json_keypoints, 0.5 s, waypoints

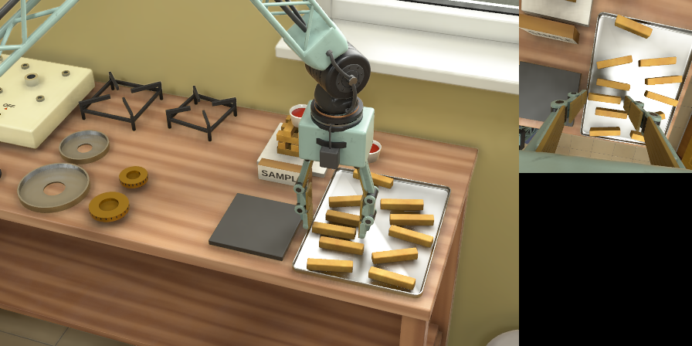R 620 583 40, 0 0 -100, 100 6 0, 94. Base. Camera 960 -603 1131, -30 73 -62, 94 35 -4
{"arm": {"points": [619.8, 583.4, 159.6, 562.9, 579.8, 39.4, 677.1, 586.7, 39.7]}, "base": [0.0, 0.0, 0.000]}

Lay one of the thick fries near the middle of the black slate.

{"arm": {"points": [619.6, 583.3, 159.5, 569.0, 580.2, 39.4, 671.1, 586.4, 39.7]}, "base": [-0.1, 0.0, 0.000]}
